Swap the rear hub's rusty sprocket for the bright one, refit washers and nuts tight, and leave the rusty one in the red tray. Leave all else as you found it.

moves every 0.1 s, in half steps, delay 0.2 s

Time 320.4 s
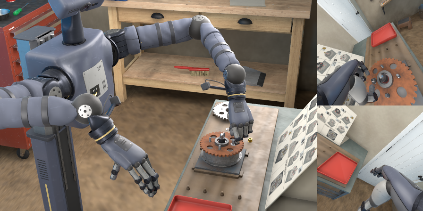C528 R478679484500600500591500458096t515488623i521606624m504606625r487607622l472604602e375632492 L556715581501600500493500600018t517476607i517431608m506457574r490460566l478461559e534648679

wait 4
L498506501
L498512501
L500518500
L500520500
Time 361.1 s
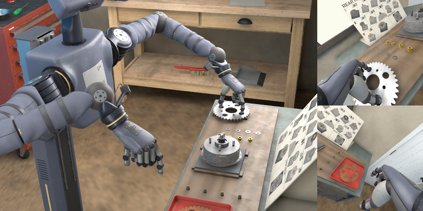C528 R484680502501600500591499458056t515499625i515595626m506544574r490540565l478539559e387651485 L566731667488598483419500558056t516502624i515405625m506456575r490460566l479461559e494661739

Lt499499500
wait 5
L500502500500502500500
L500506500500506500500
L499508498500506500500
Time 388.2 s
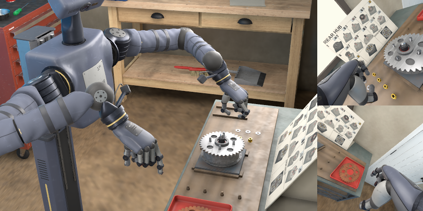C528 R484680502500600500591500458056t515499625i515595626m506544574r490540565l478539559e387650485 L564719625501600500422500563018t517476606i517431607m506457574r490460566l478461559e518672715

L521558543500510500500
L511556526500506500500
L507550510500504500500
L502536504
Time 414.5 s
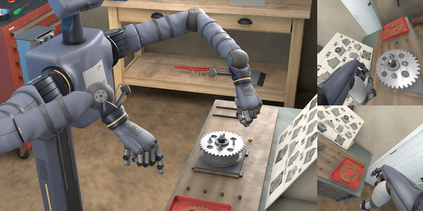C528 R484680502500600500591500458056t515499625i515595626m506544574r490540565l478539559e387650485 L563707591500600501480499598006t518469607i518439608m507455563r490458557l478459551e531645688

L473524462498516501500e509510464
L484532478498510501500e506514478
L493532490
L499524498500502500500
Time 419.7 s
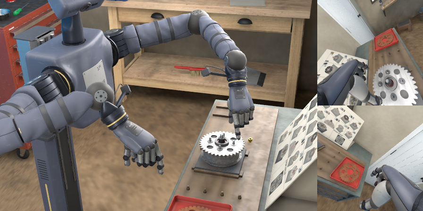C528 R484680502500600500591500458056t515499625i515595626m506544574r490540565l478539559e387650485 L556702581500600500494500600069t517510623i515396624m507456574r490460566l478461560e533643680

Lt498502500
hold
hold
L500500504t500488502i500508502
L499500509t500486502i500512502
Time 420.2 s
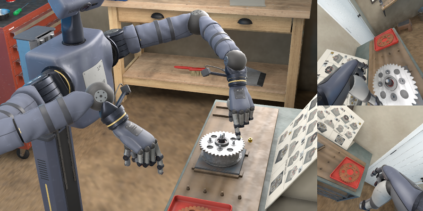C528 R484680502500600500591500458056t515499625i515595626m506544574r490540565l478539559e387650485 L556702581500600500494500600073t515513623i515394624m507456574r490460566l478461560e533643680

L496500517t500486501i500511501
L495500528500498500500i500512500
L493502544500492500500i500511500
L492502558500484500500i500512500e483486557
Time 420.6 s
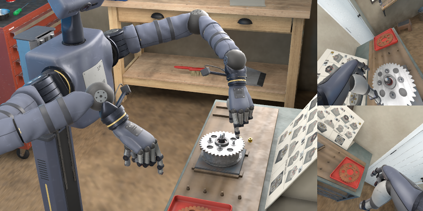C528 R484680502500600500591500458056t515499625i515595626m506544574r490540565l478539559e387650485 L555702584500600500493500600053t515499625i515407626m507456574r490460566l478461560e532644684

L489500566500478500500t500498498i500511500
L487500571500472500500t500491500i500511500
L486502573500470500500t500489500i500512500
L488502575500468500500t500489500i500512500
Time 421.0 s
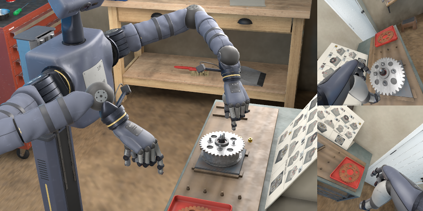C528 R484680502500600500591500458056t515499625i515595626m506544574r490540565l478539559e387650485 L553702597500600500480500598041t515495624i515421626m507456574r490460566l478461560e527641698

L489502572500468500500t500491500i500506500
L489504566501468502500t500490500i500504500e466502558
L489508557501472502500t500490500e468500548
L492514547500476500500t500499499i500504499e474508537
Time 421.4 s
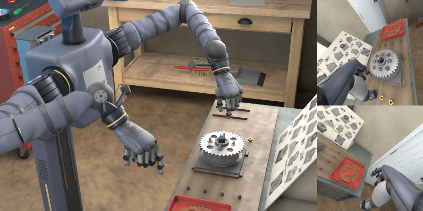C528 R484680502500600500591500458056t515499625i515595626m506544574r490540565l478539559e387649485 L551703612500600499457501590023t515482625i515433626m507456574r490460566l478461560e520641713

L494528533502478499500t500495499i501508498m500500499r500500498l501500499
L497542519503478501500t500499500i500501500m499500500r500500499l501500500
L499554509501476502500t500493499i500504499m499500499l500500499
L499564503500474500500t501489498i501507498m500500497r500500497l500500498
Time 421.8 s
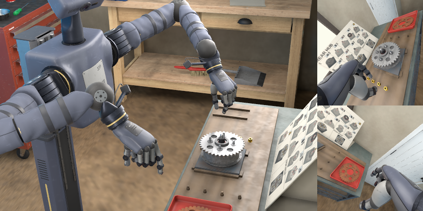C528 R484680502500600500591500458056t515499625i515595626m506544574r490540565l478539559e387650485 L549707621500600500441501581013t515476624i516439624m507456574r490460565l479461559e516644718

L498568501500474500500t500499500i500498500m500500501r500500501l500500501
L500566500500478500500t500501501i499494501l500500501
L500558500500484500500m500500502
L499544498500488500500i499496501
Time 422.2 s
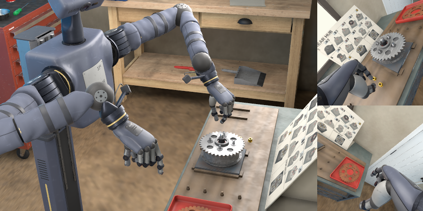C528 R484680502500600500591500458056t515499625i515595626m506544574r490540565l478539559e387650485 L549723622500600500426500567008t515470624i516438624m506456574r490460565l479461559e519649715

L500526500e508506488
L500514500
hold
hold
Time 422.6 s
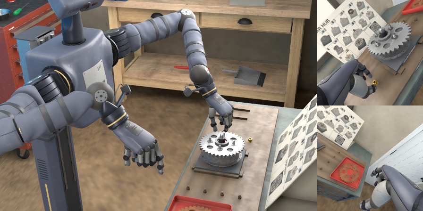C528 R484680502500600500591500458056t515499625i515595626m506544574r490540565l478539559e387649485 L549730622499600500422500563011t515471624i515435625m506456574r490460566l478461560e521652713

hold
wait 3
L498506501500498500500
L498514501
L498518501502496499500
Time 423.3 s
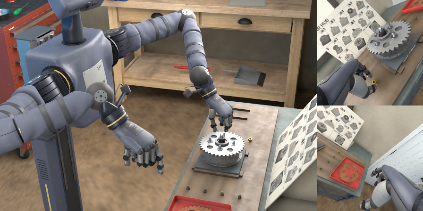C528 R484680502500600500591500458056t515499625i515595626m506544574r490540565l478539559e387649485 L549731622500600500422500562011t515471624i515435625m506456574r490460566l478461560e521652713

L501516502
L500510500499498498500
L500502500
hold
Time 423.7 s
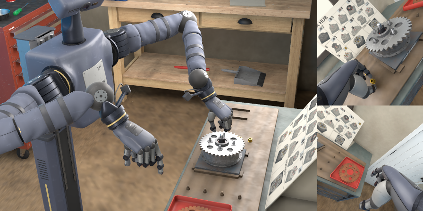C528 R484680502500600500591500458056t515499625i515595626m506544574r490540565l478539559e387649485 L549734622500600500421500561011t515471624i515435625m506456574r490460566l478461560e522654712

hold
Lt500495500i501504500
Li501505500
Lt500494500
Lt500495500i500505500
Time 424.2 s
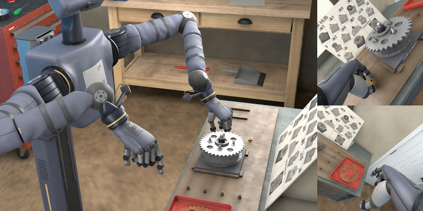C528 R484680502500600500591500458056t515499625i515595626m506544574r490540565l478539559e387649485 L548734622501600500421500561007t515469625i516437626m506456574r490460566l478461560e522654712

Lt500495500i500505500
Lt500494500i500505500
Lt500496499i500503499
Lt501490497i502508497m500500498r500500498l501500499
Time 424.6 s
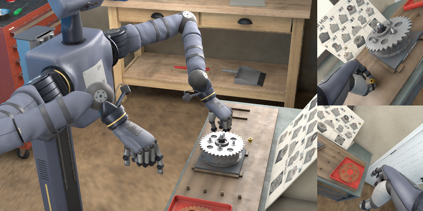C528 R484680502500600500591499458056t515499625i515595626m506544574r490540565l478539559e387649485 L548733622500600500421500561003t515466626i516441626m506456574r490460566l478461560e522654712

Lt501485494i502513494m500500497r500500497l501500497
Lt501484494i502514495m500500497
Lt501483494i502514495m500500497r500500497l501500497
Lm500500497r500500497l501500497
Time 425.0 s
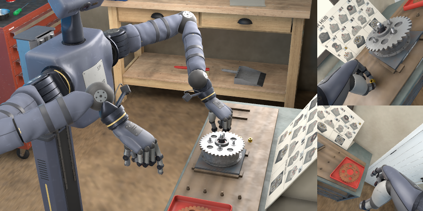C528 R484680502500600500591500458056t515499625i515595626m506544574r490540565l478539559e387649485 L548734622500600500421500561001t515465625i516442625m506456571r490460563l479461557e522654712

Lt502485495m500500497
Lm500500497r500500497l500500498
Lm500500497l500500498
hold
L500496500m500500497r500499498l500499498
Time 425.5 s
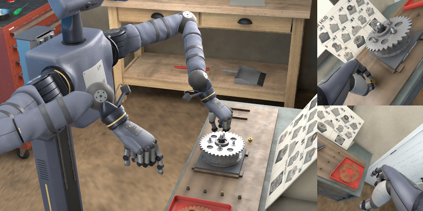C528 R484680502500600500591500458056t515499625i515595626m506544574r490540565l478539559e387649485 L548734622501600500421500561001t515465624i516442625m506456568r490460560l479461554e522654712

L500490500
L502474499500496500500
L500458496500490500500i503515495m500499498r500499499l500499499
L499438487500474500500e507470486
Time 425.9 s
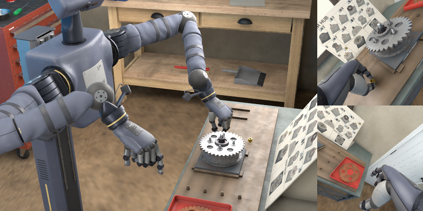C528 R484680502500600500591500458056t515499625i515595626m506544574r490540565l478539559e387649485 L549732622500600500420500560001t515465624i516442625m507455564r490459558l479460552e522653712

L498424479501454502500
L499418468501440502500r499499499l500499499
L501420456500430500500
L502430443502428499500e538450380
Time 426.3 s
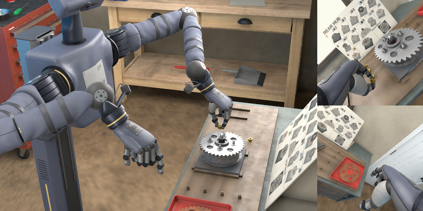C528 R484680502500600500591500458056t515499625i515595626m506544574r490540565l478539559e387649485 L548718619500600500408500538001t515465624i517442626m507454563r490459557l478459551e525646705

L500444433502430499500e532454365
L498464425502436499500e524470366
L498486425501442502500e514490370
L498510438500454500500
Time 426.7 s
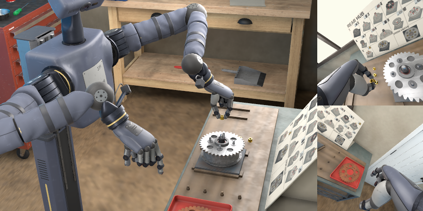C528 R484680502500600500591500458056t515499625i515595626m506544574r490540565l478539559e387650485 L549704607500600500401500487001t515465624i517442626m507454563r490458556l478458550e532638679

L498524453502468499500
L500528474500482500500t503485495r500499500
L501526491
L500518500
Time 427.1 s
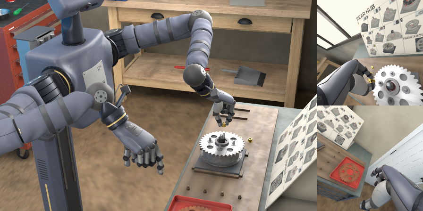C528 R484680502500600500591500458056t515499625i515595626m506544574r490540565l478539559e387650485 L548707594500600501409500458001t515465624i517442626m507454563r490458556l478458550e533640661

L500510500500500500500
hold
L500502500
hold
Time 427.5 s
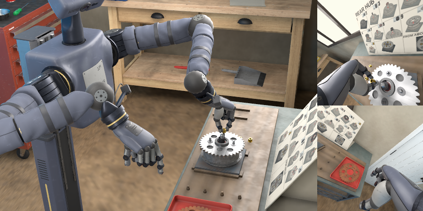C528 R484680502500600500591500458056t515499625i515595626m506544574r490540565l478539559e387650485 L549710594500600500410500457001t515465624i517442626m507454563r490457556l478458550e533642660

hold
hold
hold
Lt504485495i501515494
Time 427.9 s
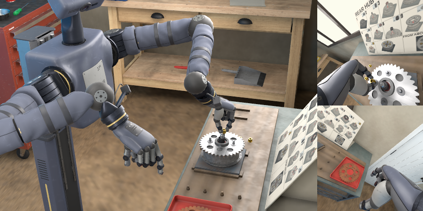C528 R484680502500600500591500458056t515499625i515595626m506544574r490540565l478539559e387650485 L549710594500600500410500457001t515465624i517442626m507454563r490457556l478458550e533642660

hold
hold
L499502503
L499506503
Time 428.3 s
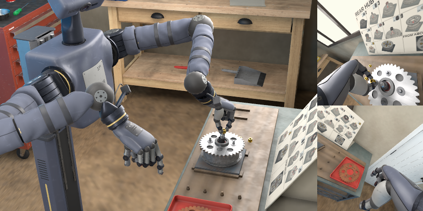C528 R484680502500600500591500458056t515499625i515595626m506544574r490540565l478539559e387650485 L549710594500600500410500457002t517465625i516443625m507455563r490457556l478458550e533642660

L500510500t500484495i502514495
L500512500
L500510500
L500508500500504500500
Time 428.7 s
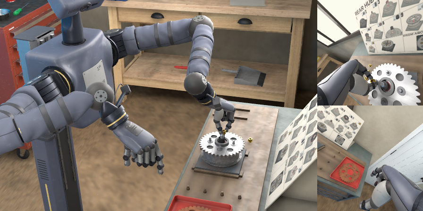C528 R484680502500600500591500458056t515499625i515595626m506544574r490540565l478539559e387650485 L549712594500600500410500457002t517465625i516442626m507455563r490457556l478458550e534643660

L500504500500522500500
L500500500500546500500e500488537
L500500500500572500500
L500500500500590500500
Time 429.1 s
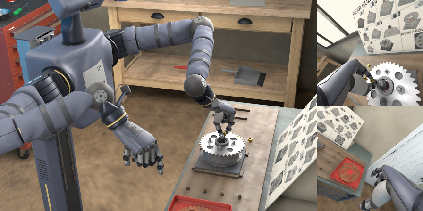C528 R484680502500600500591500458056t515499625i515595626m506544574r490540565l478539559e387650485 L549713594500600500405500467001t517465625i516442626m507455563r490457556l478458550e534643664

L500500500498602501500e492498595
L501500502498606501500
L501500502500600500500
L500502500500592500500t500485495i503515494e486496558
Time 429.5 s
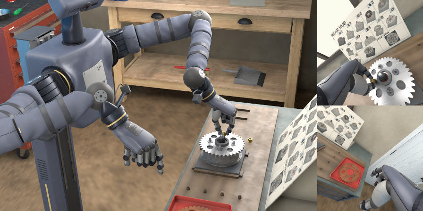C528 R484680502500600500591500458056t515499625i515595626m506544574r490540565l478539559e387650485 L549713594500600500406500535001t517465625i516442626m507455563r490457556l478458550e532642683

L500502500498582501500e487484536
L500500500498570501500
L500500500499564503500
L501500502501562502500
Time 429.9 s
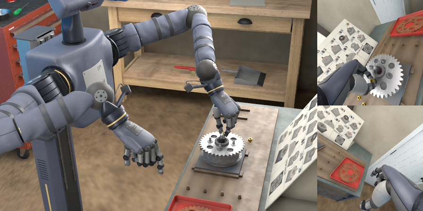C528 R484680502500600500591500458056t515499625i515595626m506544574r490540565l478539559e387649485 L549713594501600500453500588001t516464625i516442626m507455563r490457556l478458550e530641692

L500500500500564500500e506550508
L500500500499566498500e509574505
L500500500498566501500e511580489
Re502504499 L500500500500578500500e511572469
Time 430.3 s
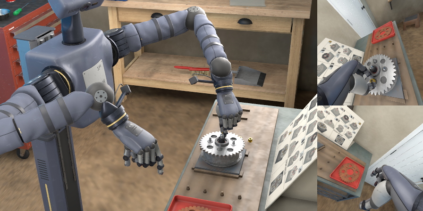C528 R484680502500600500591500458056t515499625i515595626m506544574r490540565l478539559e387650485 L549713594500600500499500600001t516464625i517442625m507455563r490457556l478458550e531650693

L500500500500594500500
L500500500500598500500
L500500500500596500500
L500500500500582500500e510502420
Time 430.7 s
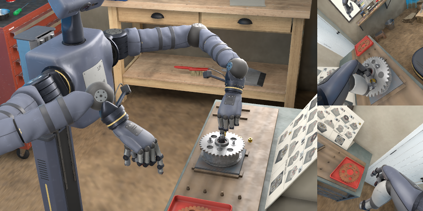C528 R484680502500600500591500458056t515499625i515595626m506544574r490540565l478539559e387650485 L549713594500600500559500581001t516464625i517442626m507455563r490457556l478458550e534662683

L500500500502562499500
L500500500501536497500
L500500500499514498500
L501500502
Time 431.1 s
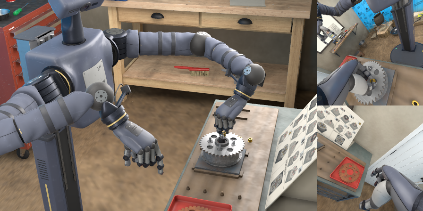C528 R484680502500600500591500458056t515499625i515595626m506544574r490540565l478539559e387650485 L549713593500600500589500545001t516464625i517442625m507455563r490457556l478458550e535663669

hold
L500500500502500499500t500486496
L500498500t500493498i501507498
L501494502t501500500i500499500
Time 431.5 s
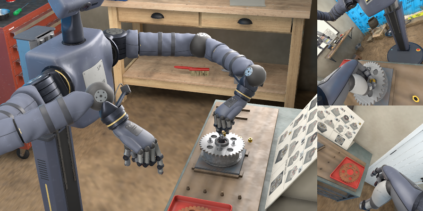C528 R484680502500600500591500458056t515499625i515595626m506544574r490540565l478539559e387650485 L549713593500600499590500544001t516464625i517442625m507455563r490457556l478458550e535663669

L499494503500484500500t500501500i500498500
L499496503500456500500t500503500i500498500
L501498502500428500500t500504500i500497500e494492572
L501498502500404500500t500505500i499496500m500501503r500501502l500501502
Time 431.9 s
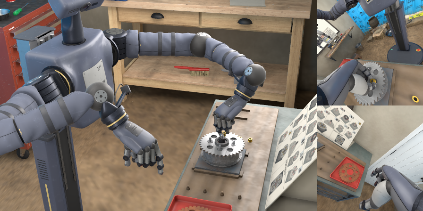C528 R484680502500600500591500458056t515499625i515595626m506544574r490540565l478539559e387650485 L549713594500600500582500557005t516467625i517439626m507455563r490457556l478458550e535662674

L498498501500398500500m500501504r500503504l500501503
Re500500500 L497498499497404499500t499501499m500501507r500502506l501502506e484454570
L499500498497412499500i499498500m500500504r500501504l500501504e485418546
L499500498498422501500e486416523
